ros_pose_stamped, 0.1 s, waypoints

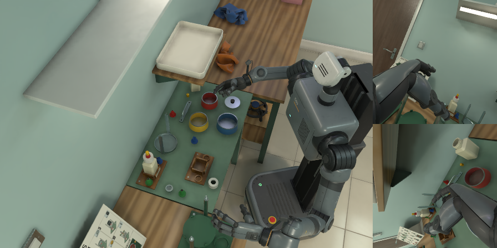R 389 -303 233, 73 68 11, 61 -56 -57, 39, tips 17 6 123, 27 80 125, 6 44 75, -13 40 67. L 525 331 338, 32 -89 -31, -91 -20 -36, 96, tips 17 13 122, 29 -106 124, 6 -107 125, -18 -107 121. Base. Camera 734 793 1564, -9 -58 -81, -98 19 -3
right_pose: {position: {x: 0.3894, y: -0.3035, z: 0.2328}, orientation: {x: -0.665, y: -0.048, z: -0.580, w: 0.468}}
right_gripper: {position: 0.0394}
right_thumb: {thumb_x: 0.0170, thumb_y: 0.0065, thumb_z: 0.1235}
right_index: {index_x: 0.0266, index_y: 0.0805, index_z: 0.1252}
right_middle: {middle_x: 0.0056, middle_y: 0.0442, middle_z: 0.0752}
right_ring: {ring_x: -0.0131, ring_y: 0.0402, ring_z: 0.0670}
left_pose: {position: {x: 0.5247, y: 0.3311, z: 0.3376}, orientation: {x: 0.561, y: -0.585, z: 0.535, w: 0.239}}
left_gripper: {position: 0.0960}
left_thumb: {thumb_x: 0.0168, thumb_y: 0.0126, thumb_z: 0.1220}
left_index: {index_x: 0.0291, index_y: -0.1059, index_z: 0.1235}
left_middle: {middle_x: 0.0056, middle_y: -0.1069, middle_z: 0.1246}
left_ring: {ring_x: -0.0180, ring_y: -0.1070, ring_z: 0.1210}
base: {forward: 0.0000, left: 0.0000, turn_left: 0.000}

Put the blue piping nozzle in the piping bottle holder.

right_pose: {position: {x: 0.4138, y: -0.3079, z: 0.2336}, orientation: {x: -0.535, y: 0.139, z: -0.575, w: 0.603}}
right_gripper: {position: 0.0248}
right_thumb: {thumb_x: 0.0170, thumb_y: 0.0169, thumb_z: 0.1234}
right_index: {index_x: 0.0254, index_y: 0.0702, index_z: 0.1241}
right_middle: {middle_x: 0.0056, middle_y: 0.0441, middle_z: 0.0750}
right_ring: {ring_x: -0.0130, ring_y: 0.0402, ring_z: 0.0668}
left_pose: {position: {x: 0.5249, y: 0.3311, z: 0.3376}, orientation: {x: 0.561, y: -0.585, z: 0.535, w: 0.239}}
base: {forward: -0.0001, left: 0.0000, turn_left: 0.001}
